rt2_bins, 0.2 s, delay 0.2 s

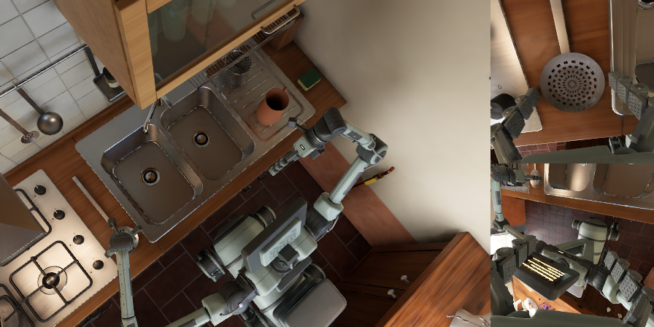R 324 -146 413, 1 48 -88, -6 -87 -48, 116. L 494 391 11, 13 1 -99, 4 -100 0, 116. Camera 310 290 1548, 8 -29 -95, -64 -75 18

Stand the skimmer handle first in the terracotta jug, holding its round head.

0 128 128 128 128 128 128 0 128 128 128 128 128 128 75
